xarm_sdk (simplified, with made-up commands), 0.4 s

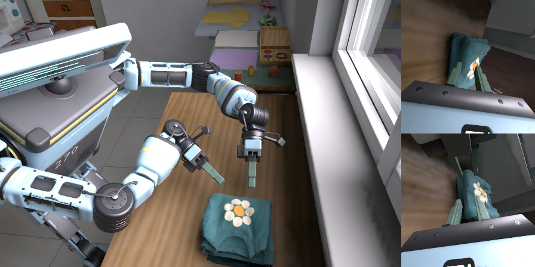R 551 105 104, 88 -25 -40, 20 -57 80, 30. L 643 123 108, 26 -76 -60, 17 -57 80, 30. Base. Camera 816 -469 798, -38 68 -63, 90 44 -6
right.set_servo_cartesian([550.7, 104.7, 104.1, 116.5, -27.1, 61.3])
right.set_gripper_position(232)
left.set_servo_cartesian([643.3, 122.5, 108.3, 126.5, -1.0, 18.0])
left.set_gripper_position(235)
base.move(0.0, 0.0, 0.0)

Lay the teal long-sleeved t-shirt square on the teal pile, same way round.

right.set_servo_cartesian([537.1, 103.0, 134.6, 122.9, -32.1, 58.3])
left.set_servo_cartesian([651.6, 129.0, 138.6, 134.0, -0.9, 17.9])
base.move(-0.1, 0.0, 0.0)
